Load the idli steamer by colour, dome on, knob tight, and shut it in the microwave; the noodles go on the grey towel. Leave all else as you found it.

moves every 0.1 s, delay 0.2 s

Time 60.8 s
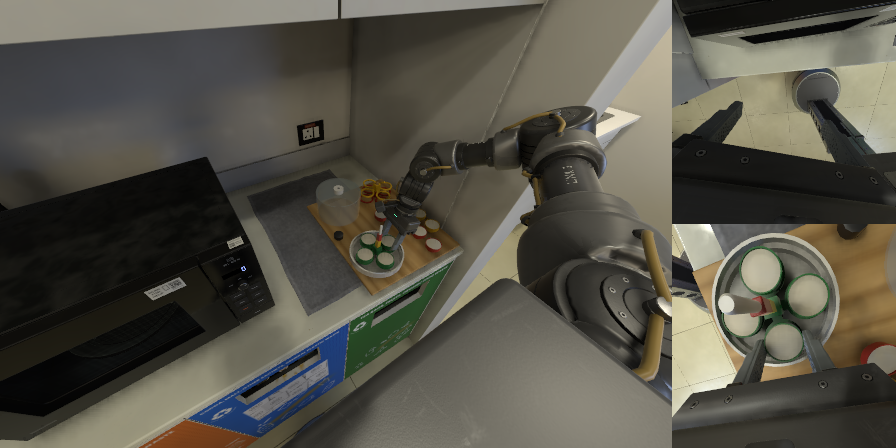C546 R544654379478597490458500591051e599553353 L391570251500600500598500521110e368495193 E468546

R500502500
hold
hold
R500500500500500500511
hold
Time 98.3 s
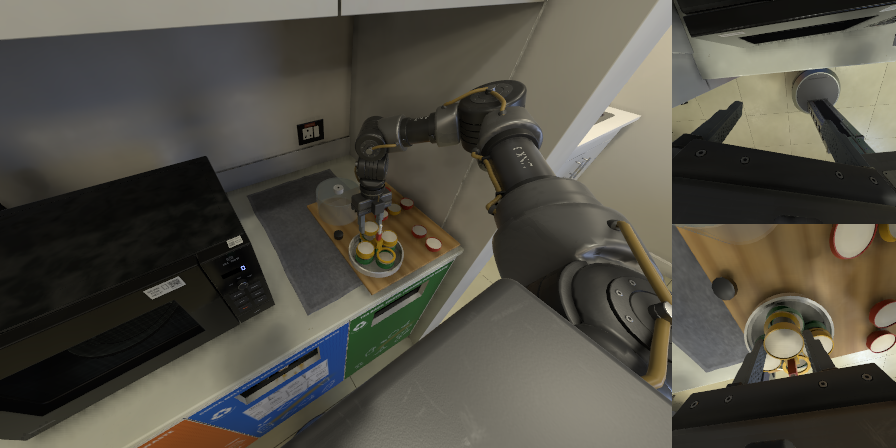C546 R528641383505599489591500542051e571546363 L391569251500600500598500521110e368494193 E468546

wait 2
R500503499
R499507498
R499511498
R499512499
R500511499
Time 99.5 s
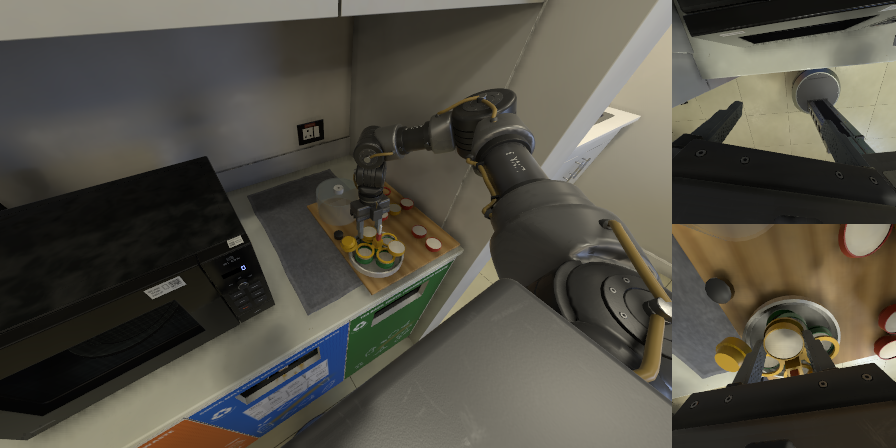C546 R528647383506599489591499542051e570549364 L391569252500600500598500521110e368494193 E468546

hold
hold
hold
hold
hold
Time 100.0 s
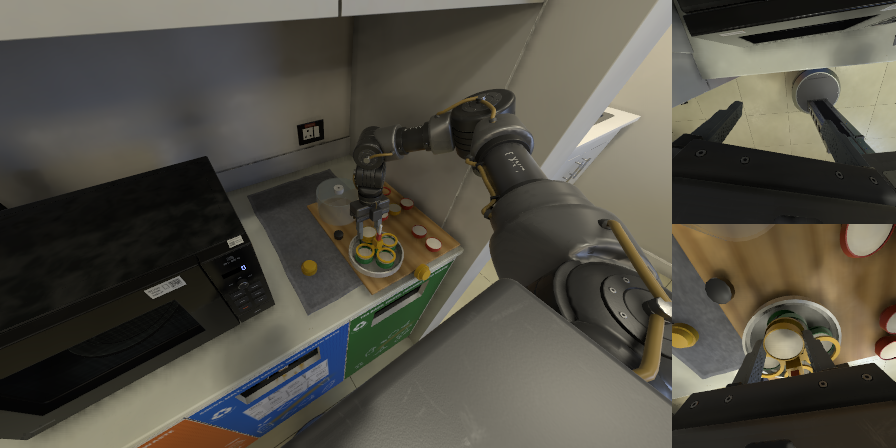C546 R527647383506599489591499542051e570549364 L391569251500600500598500521110e368494193 E468546

hold
hold
hold
hold
hold
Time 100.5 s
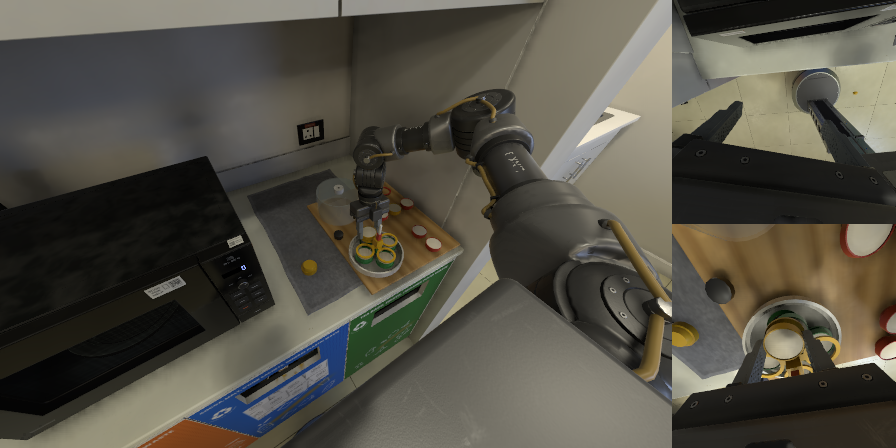C546 R527647383506599489591499542051e570549364 L391569252500600500598500521110e368494193 E468546

hold
hold
hold
hold
hold
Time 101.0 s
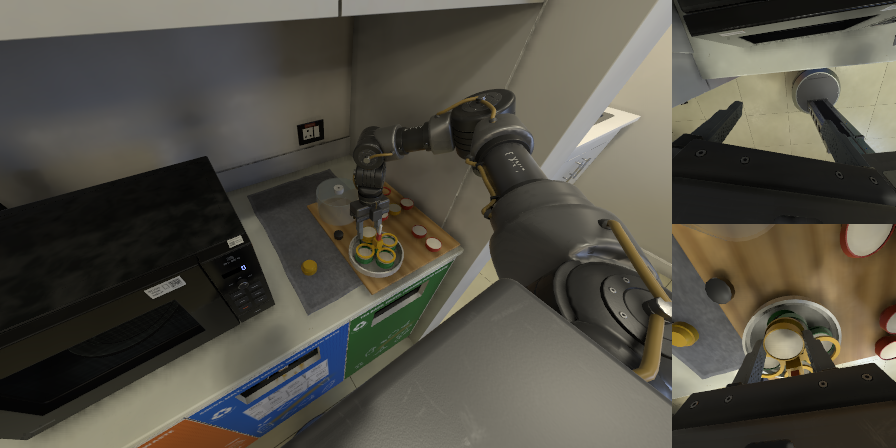C546 R527647383506599489591499542051e570549364 L391569252500600500598500521110e368494193 E468546

hold
hold
hold
hold
hold
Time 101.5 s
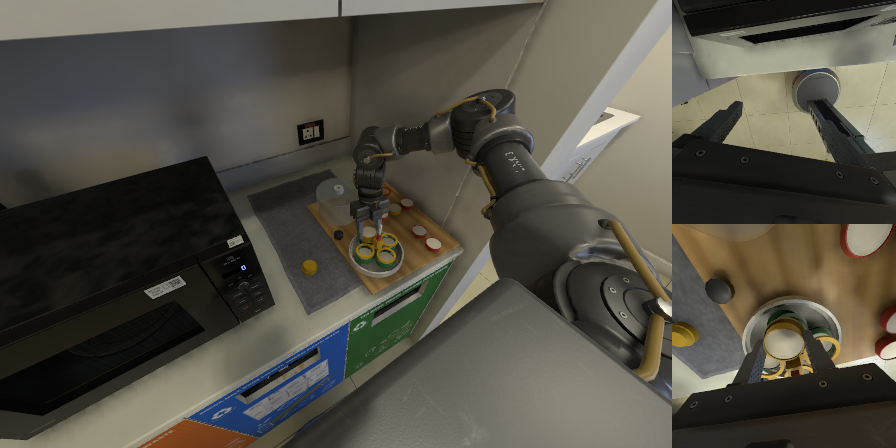C546 R527647383506599489591499542051e570549364 L391569252500600500598500521110e368494193 E468546

hold
hold
hold
hold
hold
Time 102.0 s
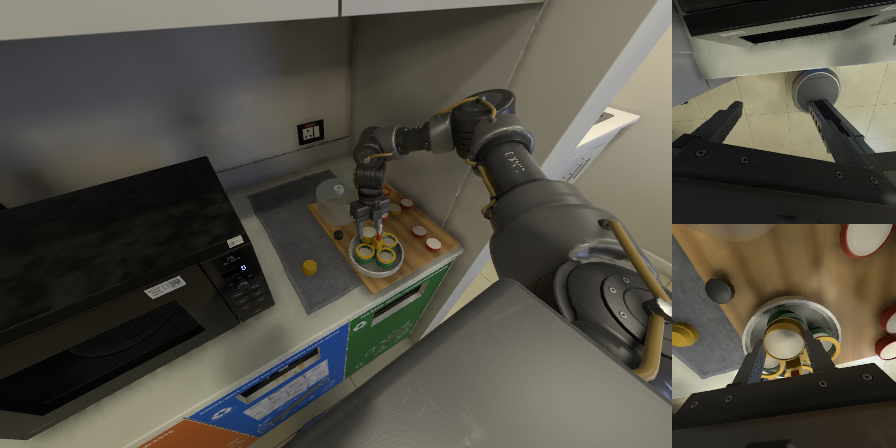C546 R527647383506599489591499542051e570549364 L391569252500600500598500521110e368494193 E468546

hold
hold
hold
hold
hold
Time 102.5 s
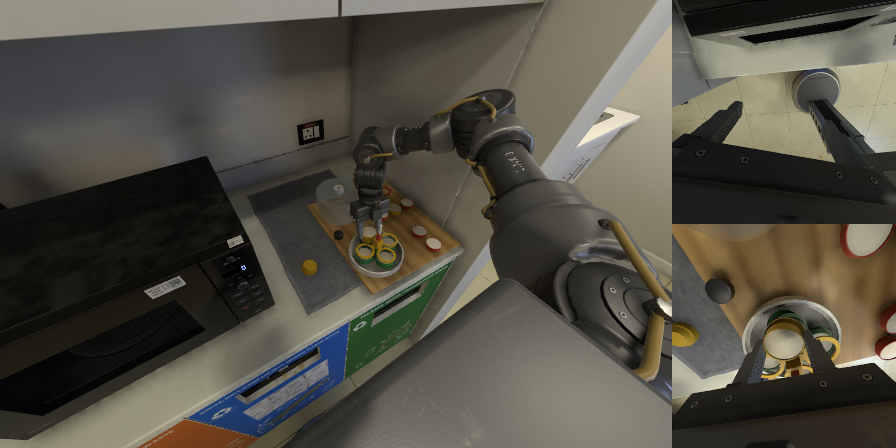C546 R527647383506599489591499542051e570549364 L391569252500600500598500521110e368494193 E468546

hold
hold
hold
hold
hold
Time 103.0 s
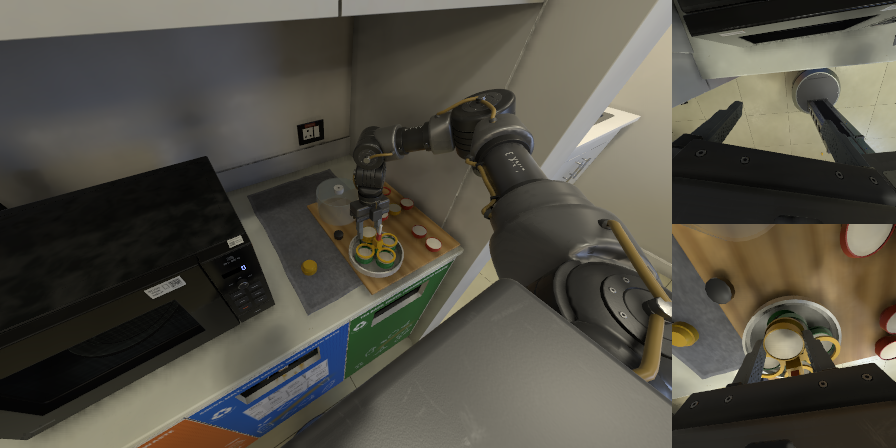C546 R527647383506599489591499542051e570549364 L391569252500600500598500521110e368494193 E468546

hold
hold
hold
hold
hold
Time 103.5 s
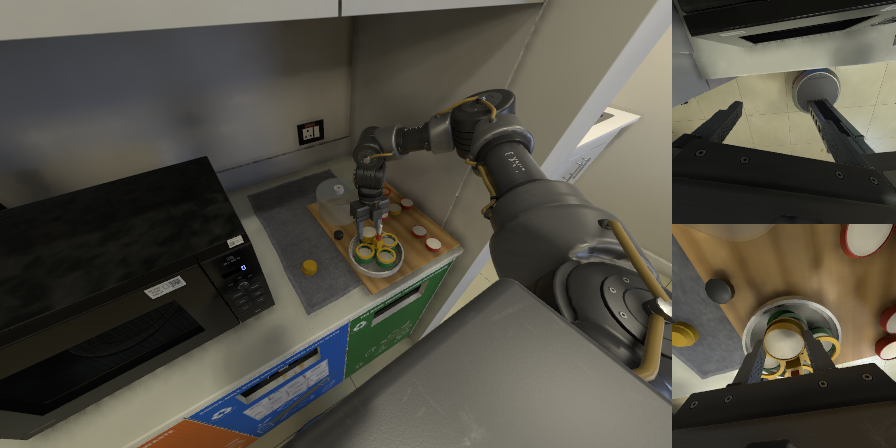C546 R527647383506599489591499542051e570549364 L391569252500600500598500521110e368494193 E468546

hold
hold
hold
hold
hold
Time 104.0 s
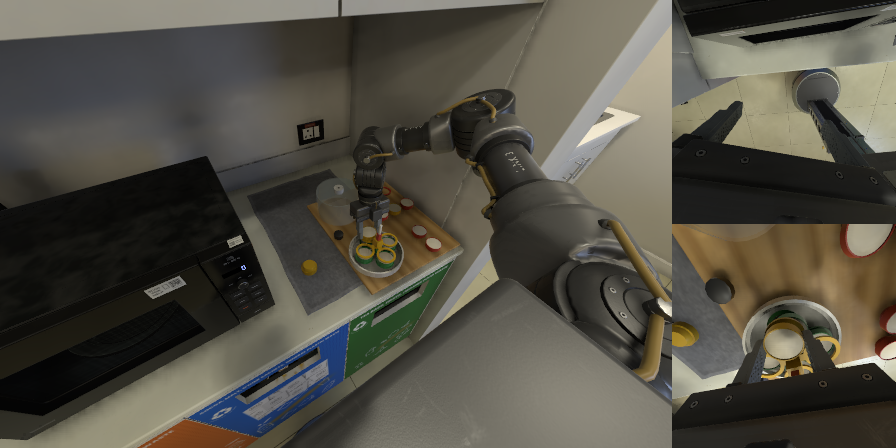C546 R527647383506599489591499542051e570549364 L391569252500600500598500521110e368494193 E468546

hold
hold
hold
hold
hold
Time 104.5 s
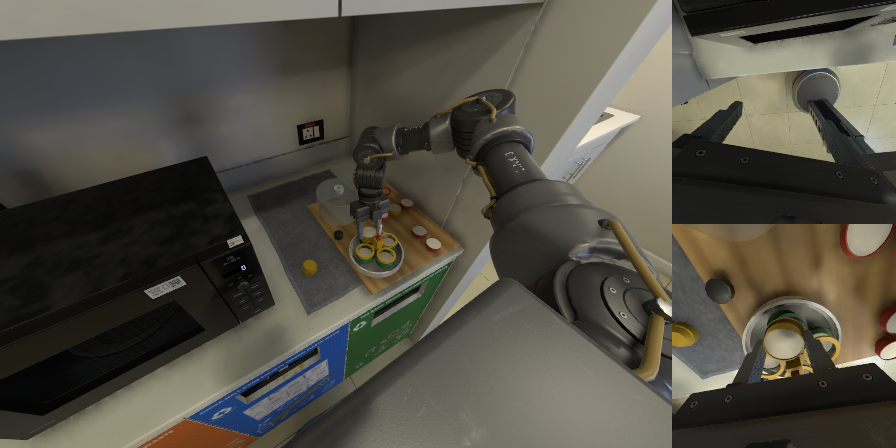C546 R527647383506599489591499542051e570549364 L391569252500600500598500521110e368494193 E468546

hold
hold
hold
hold
hold
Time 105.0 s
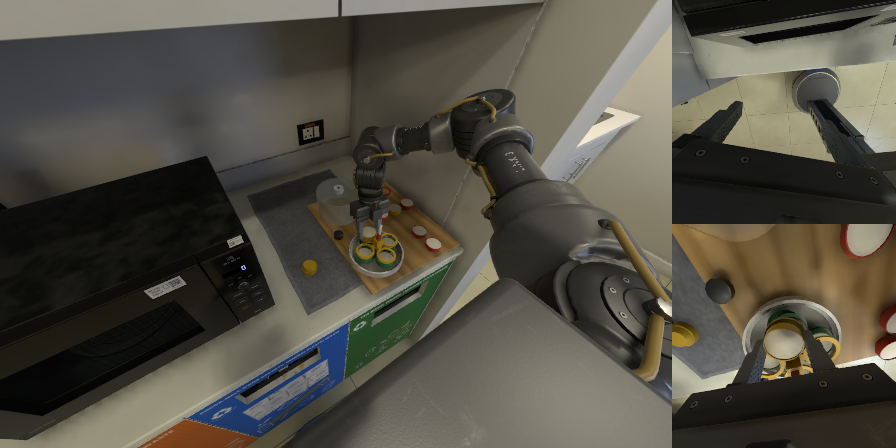C546 R527647383506599489591499542051e570549364 L391569252500600500598500521110e368494193 E468546

hold
hold
hold
hold
hold
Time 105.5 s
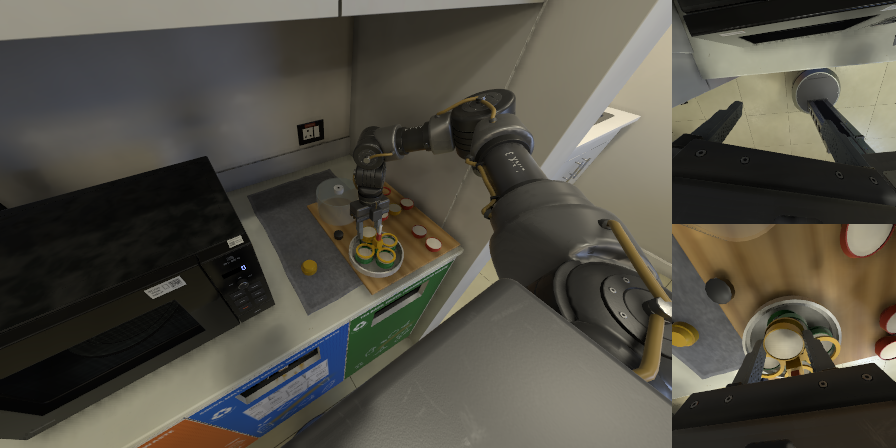C546 R527647383506599489591499542051e570549364 L391569252500600500598500521110e368494193 E468546

hold
hold
hold
hold
hold
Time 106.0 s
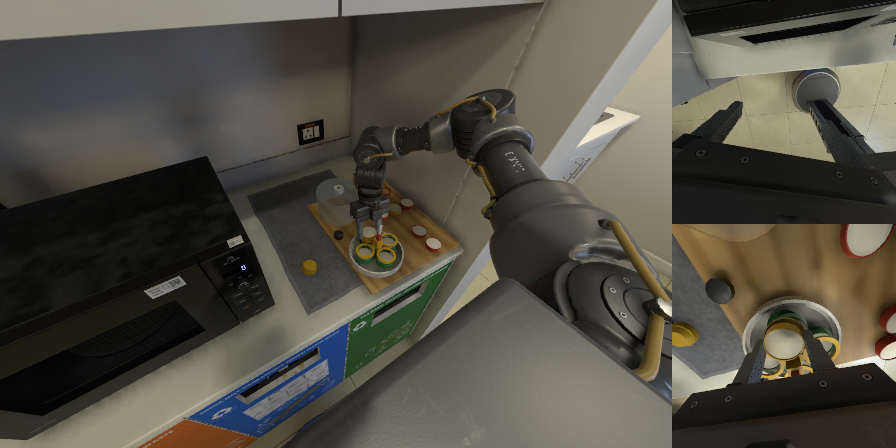C546 R527647383506599489591499542051e570549364 L391569252500600500598500521110e368494193 E468546

hold
hold
hold
hold
hold
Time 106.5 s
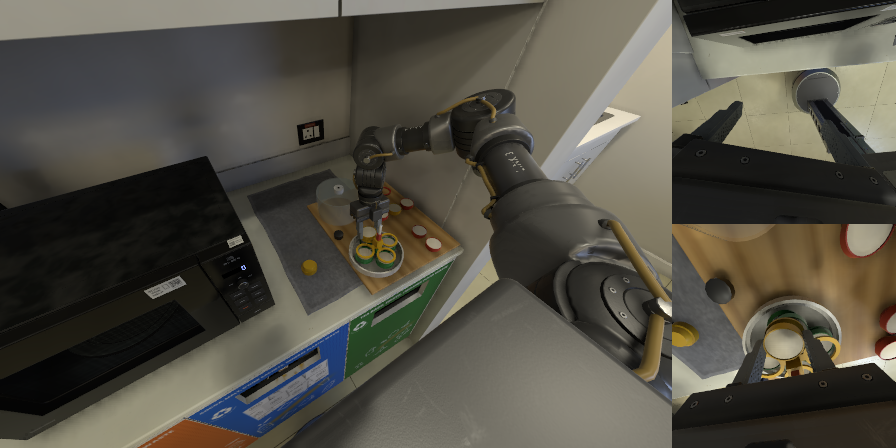C546 R527647383506599489591499542051e570549364 L391569252500600500598500521110e368494193 E468546

hold
hold
hold
hold
hold
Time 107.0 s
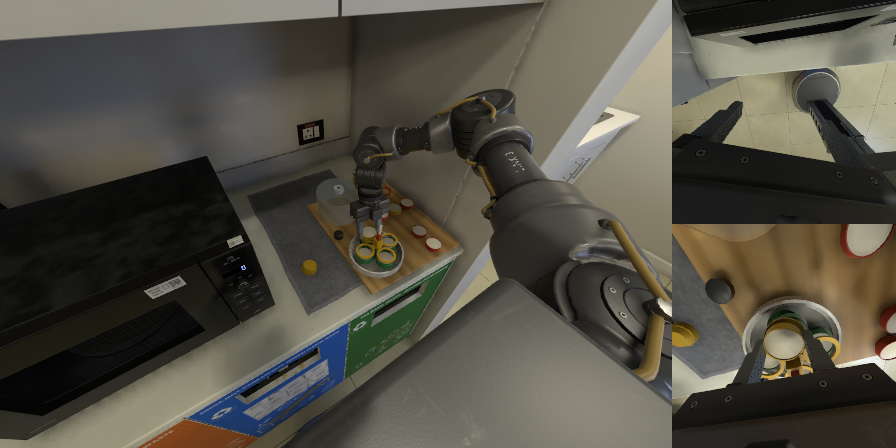C546 R527647383506599489591499542051e570549364 L391569252500600500598500521110e368494193 E468546

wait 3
R502503500
R501502500
R501501500
R501499500
R501497500
R500494500
R500490500
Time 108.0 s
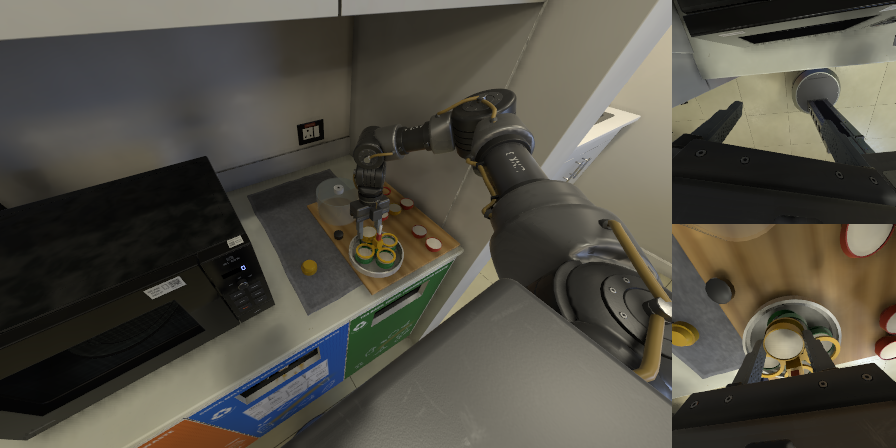C546 R528647382505599489591500542051e570549363 L391569251500600500598500521110e368494193 E468546

R500486499
R500484499
R500484500
R500487500
R500491500
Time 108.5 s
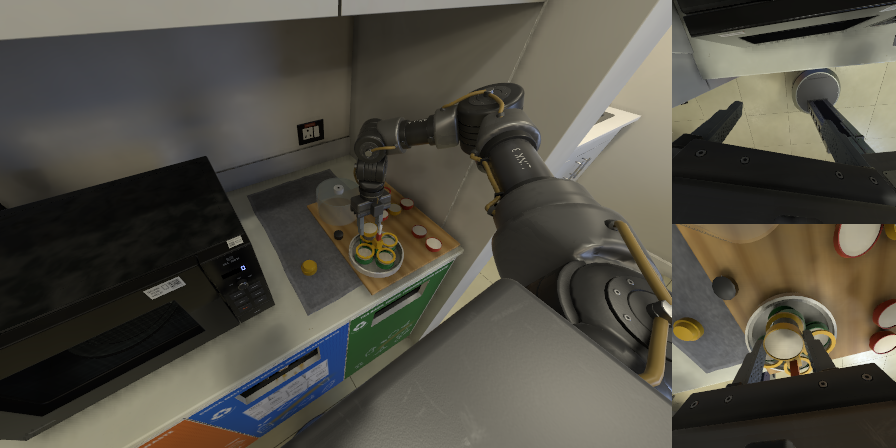C546 R528640382505599489591500542051e572545363 L391569251500600500598500521110e368494193 E468546

hold
hold
hold
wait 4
R505502503500498500500
R512504508500496500500
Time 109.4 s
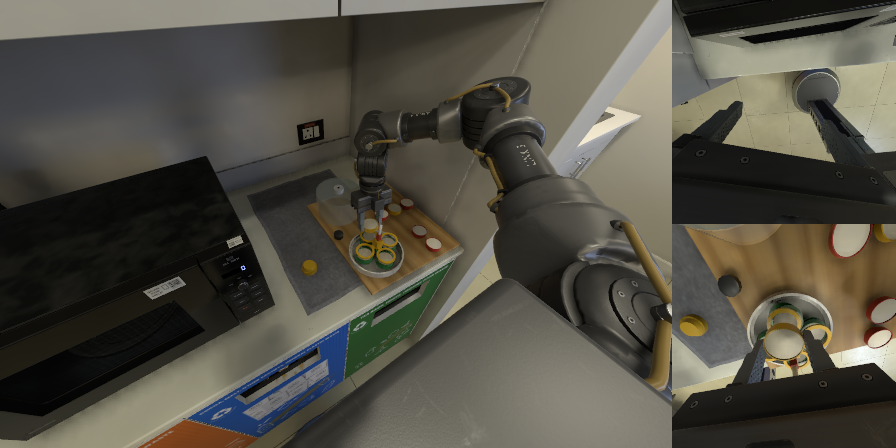C546 R528638382505599489590500543051e572544363 L391569251500600500598500521110e368494193 E468546

R523508516500492501500
R533512523500489501500
R541515528500486500500e511502498
R544516531501484500500
R545516532501483500500
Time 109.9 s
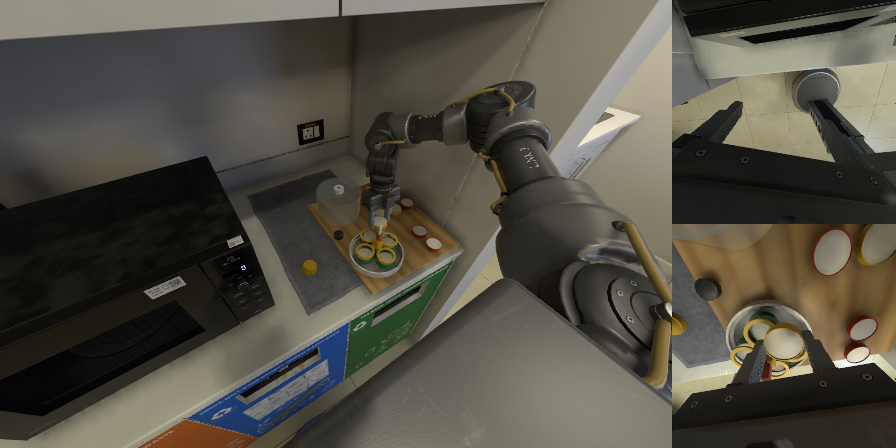C546 R540642391506599489583501556051e576546362 L391569251500600500598500521110e368494193 E468546

R546517532501483500500e505514500
R543517530501484500500e501517501
R541517528501485499500e497521501
R531518522501488499500e493522503
R520517515500492500500e491521501
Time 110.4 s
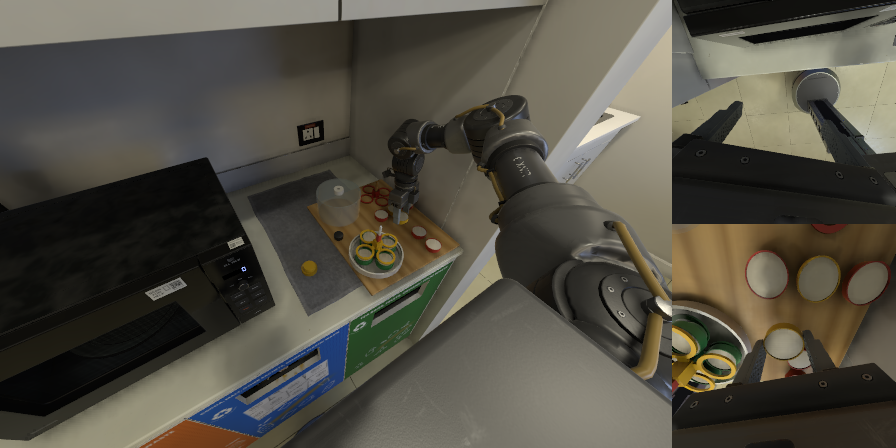C546 R563652407509599492564501577051e577554362 L391570251500600500598500521110e368495193 E468546

R510514508500496500500e492516500
R503512502e495513500
R500507500
R500504499500500500511
hold
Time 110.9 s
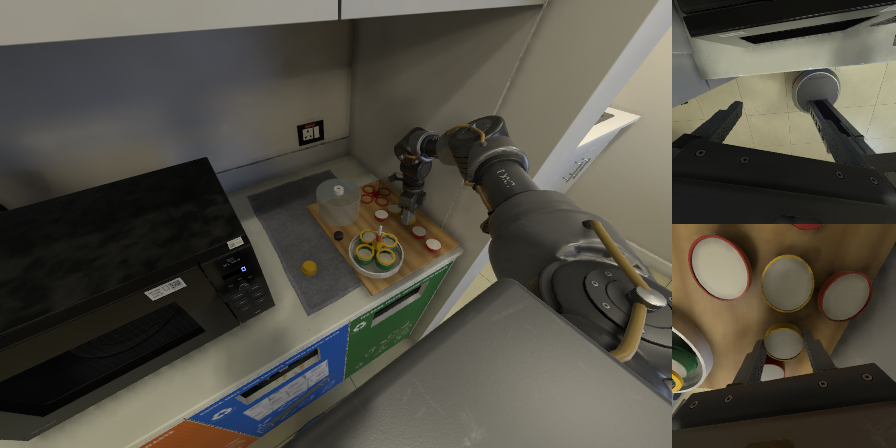C546 R568659411510599493558500582051e573561362 L391570251500600500598500521110e368495193 E468546

hold
hold
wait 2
R500495500
R500491500500499500460
R498486499500497502460
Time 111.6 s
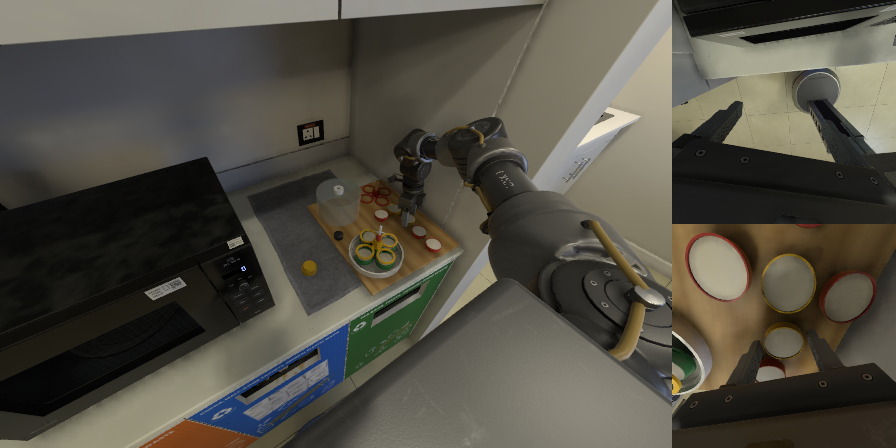C546 R568659411510599493558501582062e573561362 L391570251500600500598500521110e368495193 E468546

R495485496500495504460
R490486494501491507460
R488491491501487509460
R486495490500485511470
R485497490500484512500
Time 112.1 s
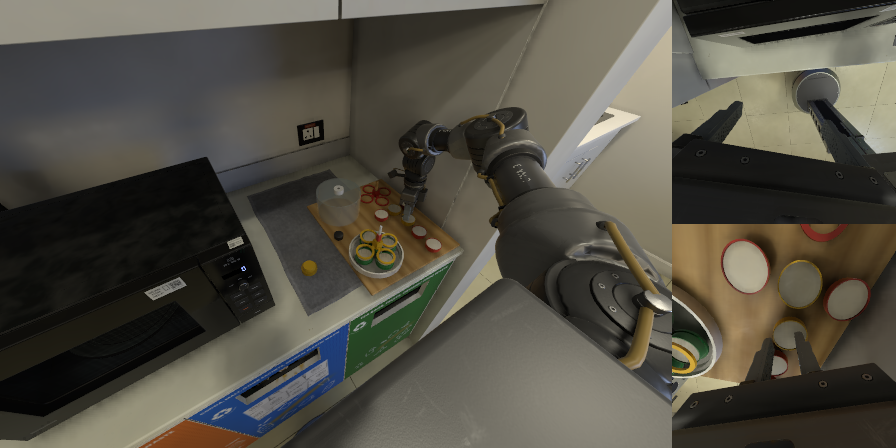C546 R565652409502600494547504588020e582555360 L391570251500600500598500521110e368495193 E468546

R484497490500484512500
R485497489500484512500
R484497489500484512500
R484497489501484512500
R485497488501484512500
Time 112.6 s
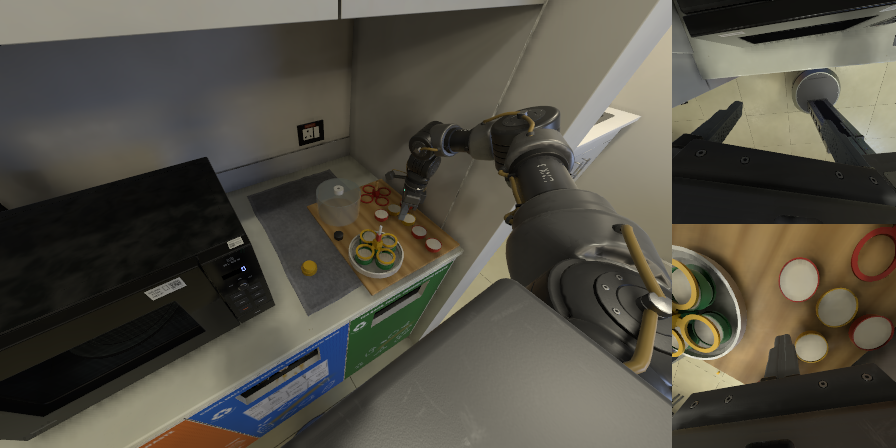C546 R556651403481598492515511598000e590554357 L391570251500600500598500521110e368495193 E468546

R485497488500484513500
R485497488500484513500
R485497488500484512500
R485497489500484512500
R485497488500484512500
